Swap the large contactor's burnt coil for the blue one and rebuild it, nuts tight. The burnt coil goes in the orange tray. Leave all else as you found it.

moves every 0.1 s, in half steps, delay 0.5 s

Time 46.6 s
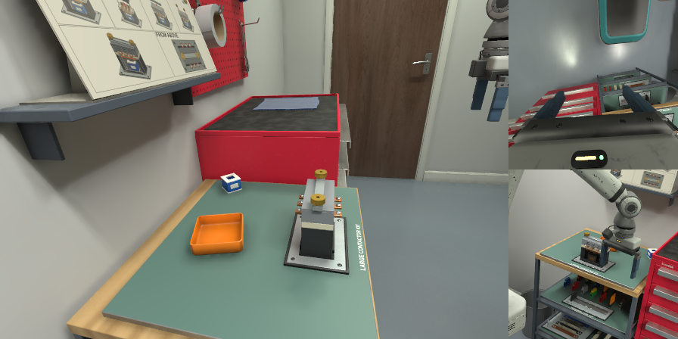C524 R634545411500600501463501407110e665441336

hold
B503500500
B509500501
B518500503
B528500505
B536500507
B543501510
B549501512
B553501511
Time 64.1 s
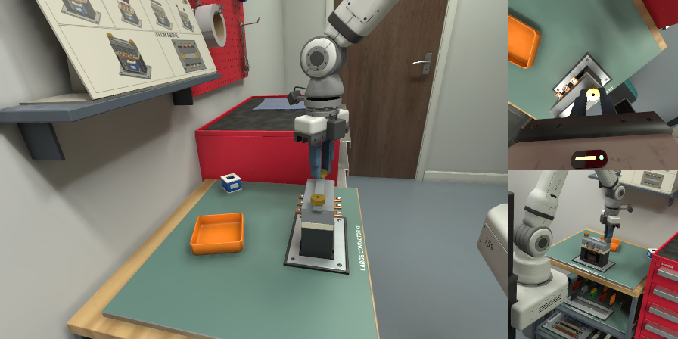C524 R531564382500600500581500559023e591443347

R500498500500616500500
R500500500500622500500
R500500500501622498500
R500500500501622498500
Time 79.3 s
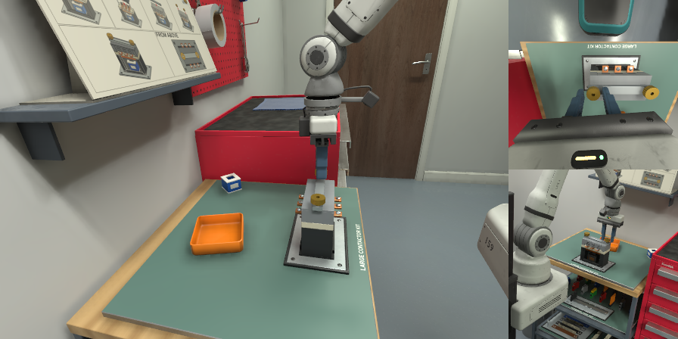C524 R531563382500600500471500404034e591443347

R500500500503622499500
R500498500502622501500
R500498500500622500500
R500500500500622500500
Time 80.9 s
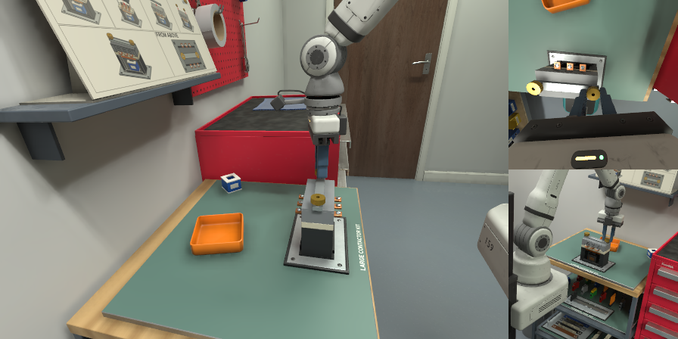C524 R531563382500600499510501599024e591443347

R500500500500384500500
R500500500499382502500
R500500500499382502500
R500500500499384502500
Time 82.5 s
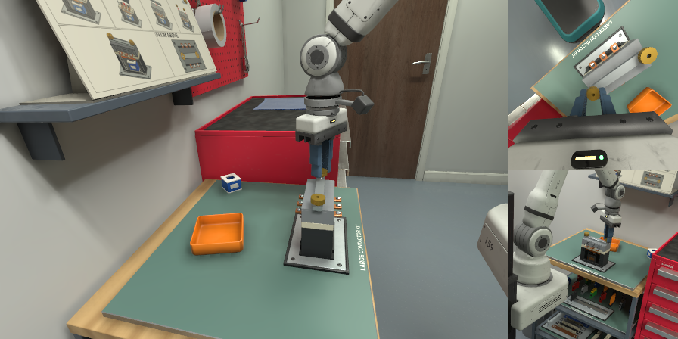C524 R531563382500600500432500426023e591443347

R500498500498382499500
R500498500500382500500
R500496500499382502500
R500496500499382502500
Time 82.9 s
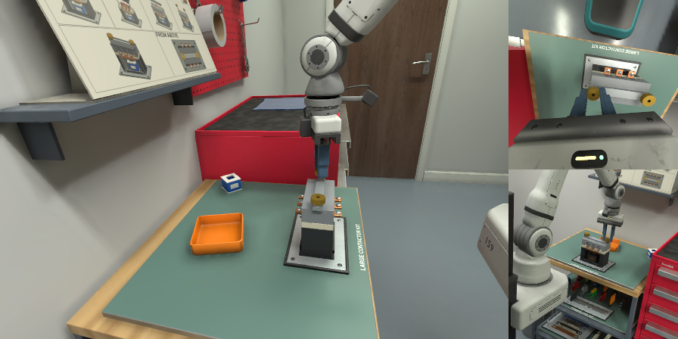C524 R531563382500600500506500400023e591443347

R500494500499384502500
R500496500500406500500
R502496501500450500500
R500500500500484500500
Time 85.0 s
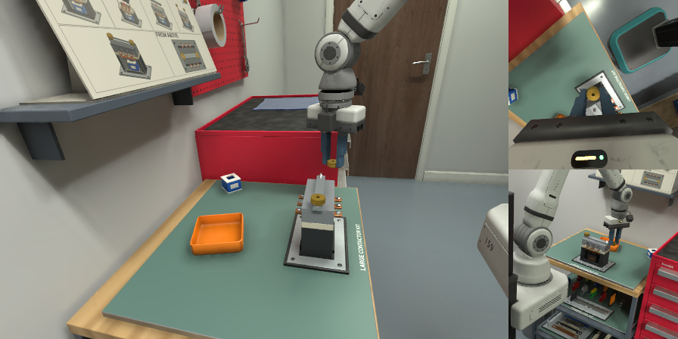C524 R541564392500600500566500425023e595443350

R521566519500550500500
R515558511503532499500
R506542506
R501528503500504500500
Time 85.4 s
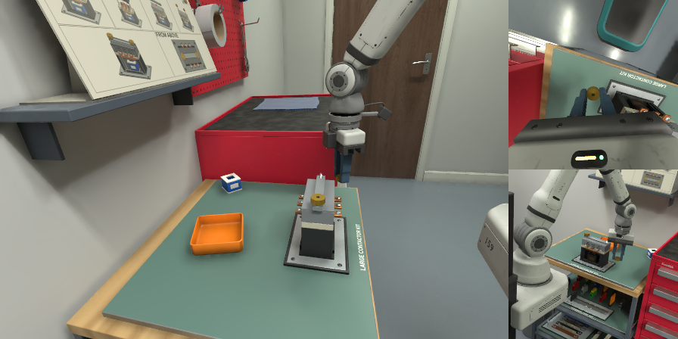C524 R548578400500600500504500400023e591447360

hold
R500504500
hold
hold
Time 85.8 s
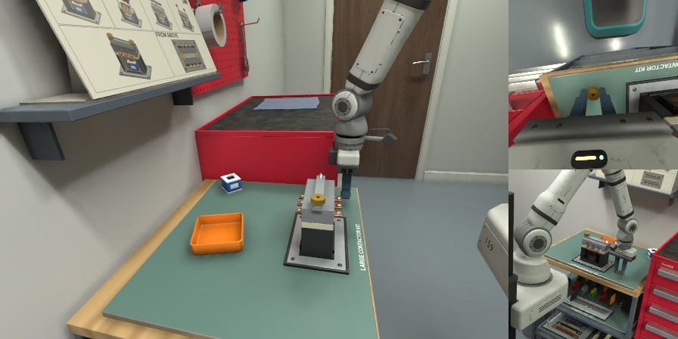C524 R553591404500600500466500406023e585453370

R501500498500500500513
hold
hold
hold
hold
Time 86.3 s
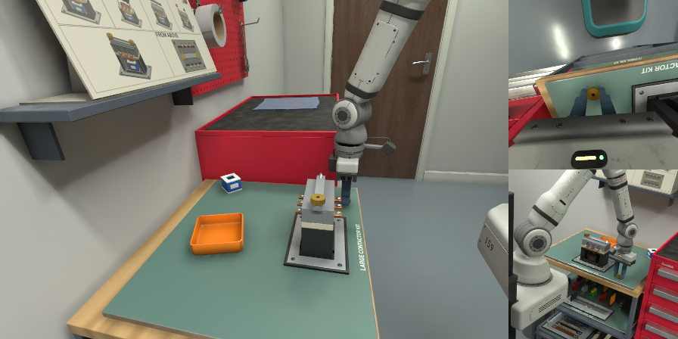C524 R553595405500600500464500407023e583455372

hold
hold
hold
R500488500
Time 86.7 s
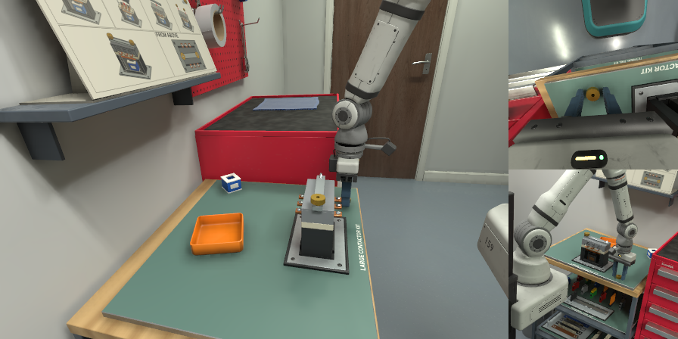C524 R553595404500600500464500407036e583455372

R498472499
R498442499500502500500
R496418495500506500500
R490398485500518500500
R483390469500532500500
R470396452500552500500
R461408436500570500500
R451430421498588499500
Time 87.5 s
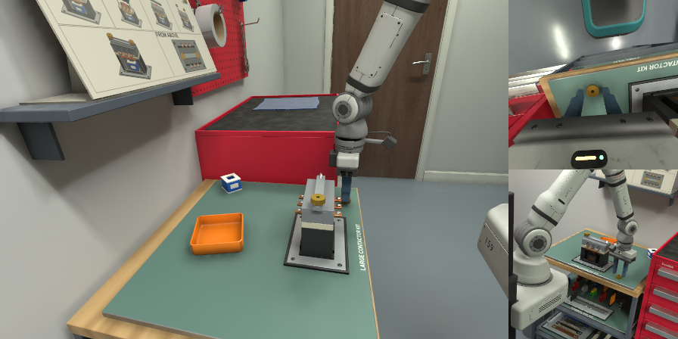C524 R553590404500600500464500407036e586452369

R446446410500600500500
R441466403500608500500
R438482399500612500500
R438496399498612499500
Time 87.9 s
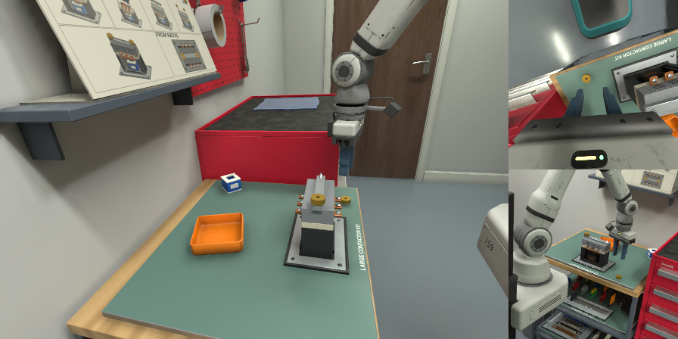C524 R550569399500600500445500416036e596443354

R439506402498610499500
R447512416500596500500
R457514431500578500500
R470512452499554502500
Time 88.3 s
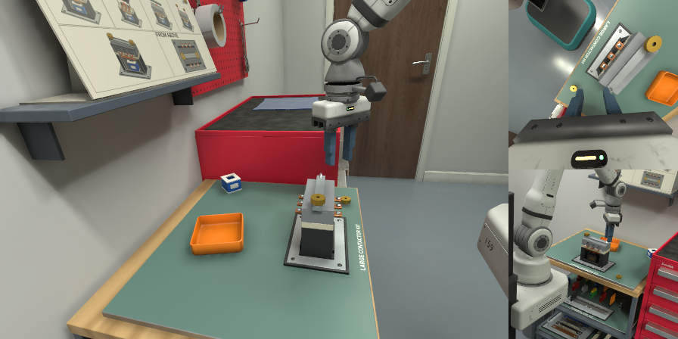C524 R539557382500600501406500467036e600440343

R480508470499534502500
R492504486499516502500
hold
hold
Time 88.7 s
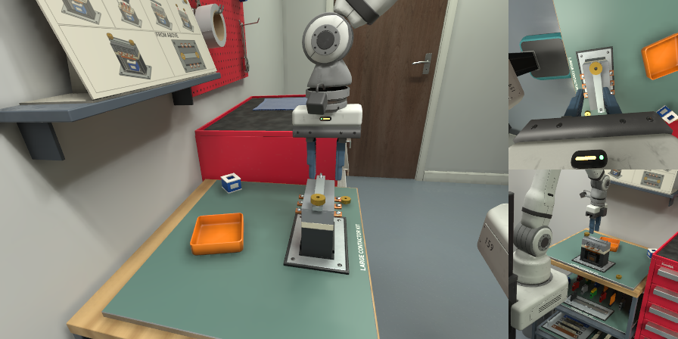C524 R528557363501600500408500538036e596441338

R500500500500500500500
hold
hold
hold
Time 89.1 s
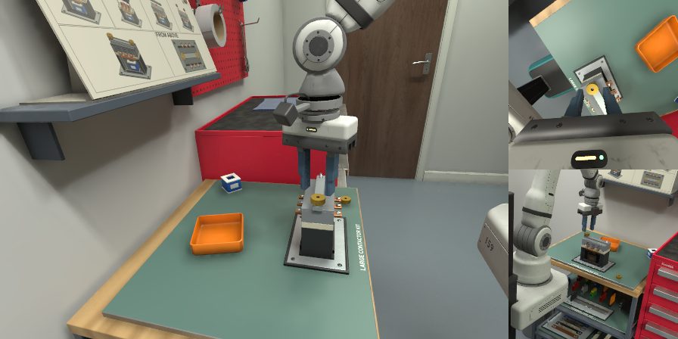C524 R523559355500600500422500562036e593441337

R503512499
R503522499
R503526499
R500522500
hold
R500504500
R500500500
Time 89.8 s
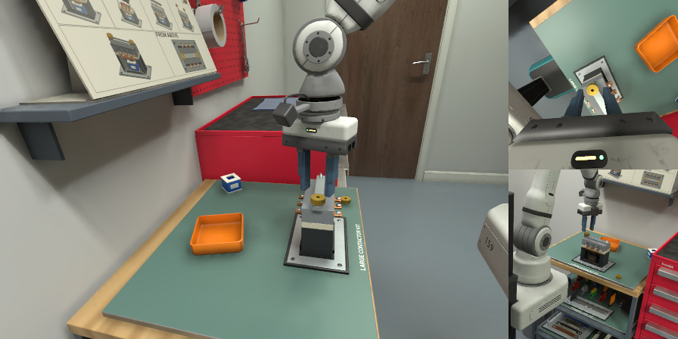C524 R523560355500600500422500562036e592442337

R500500500500500500477
hold
hold
hold
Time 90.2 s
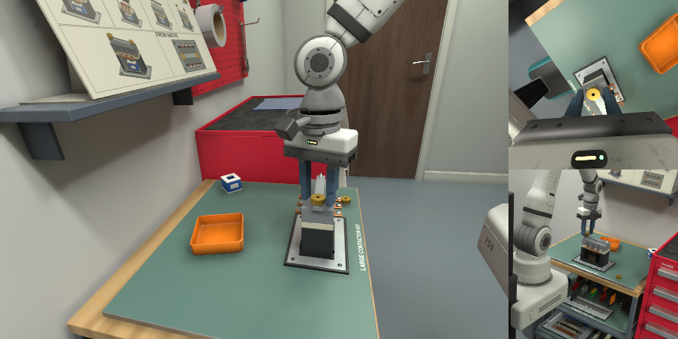C524 R524564355500600500422500562036e589443338

hold
hold
hold
hold
R500500500500456500500
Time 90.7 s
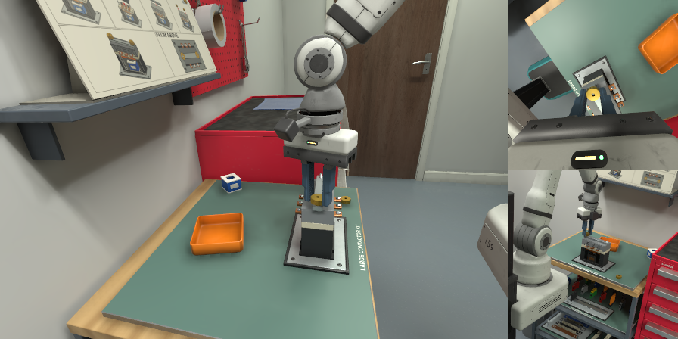C524 R524564355500600500422500562024e589443338

R500500500500414500500
R500500500500388500500
R500500500500386500500
R500500500499386502500
R500500500497386501500
R500500500498386499500
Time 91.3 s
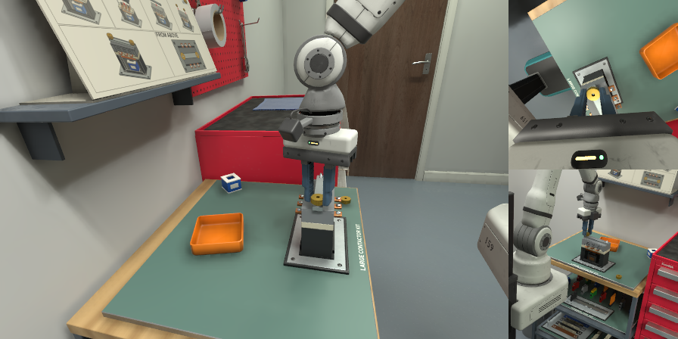C524 R524564355500600500412500547023e589443338

R500500500500386500500
R500500500500386500500
R500500500500386500500
R500500500497384501500
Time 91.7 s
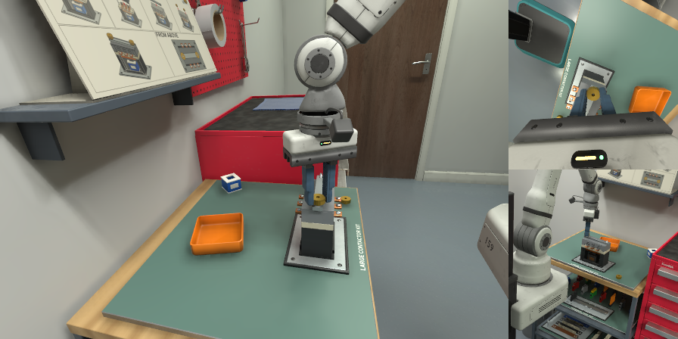C524 R524564355500600500404500472023e589443338

R500500500497384501500
R500500500498386499500
R500500500500386500500
R500500500497386501500
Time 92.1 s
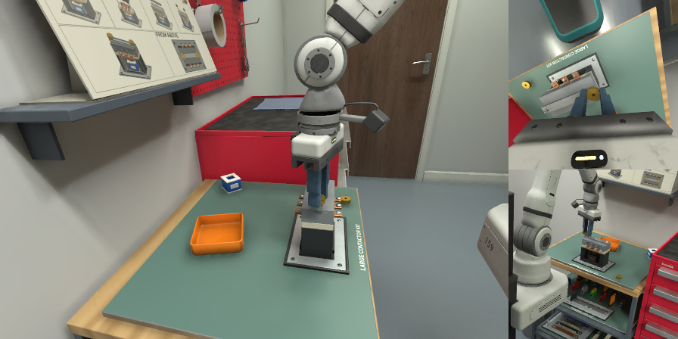C524 R524564355500600500452500413023e589443338

R500500500497386501500
R500500500497386501500
R500500500500386500500
R500500500500386500500
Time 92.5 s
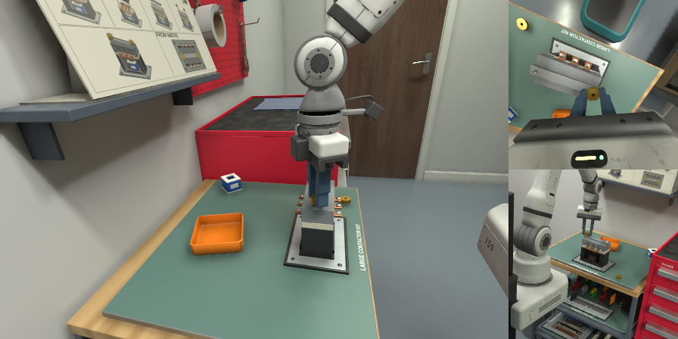C524 R524564355500600500528500404023e589443338

R500500500498386499500
R500500500498386499500
R500500500498386499500
R500500500497386501500
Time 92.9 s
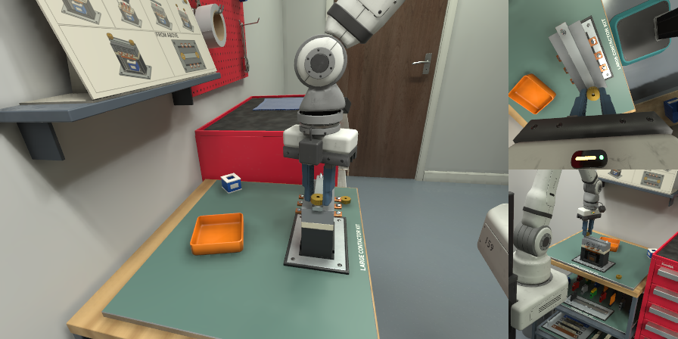C524 R524564355500600500588500452023e590443338

R500500500497392501500
R500500500500428500500
R500500500500470500500
hold
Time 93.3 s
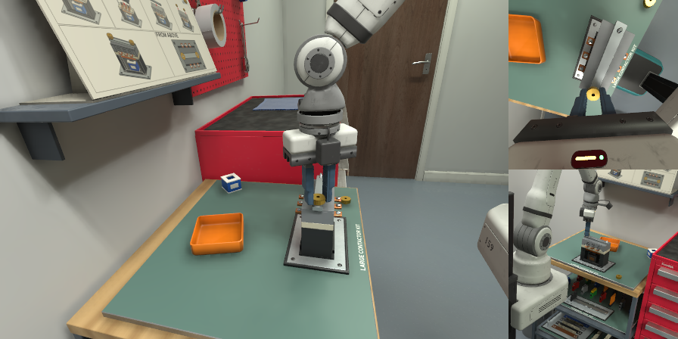C524 R524564355500600500596500527023e589443338

hold
hold
R500500500500500500511
hold
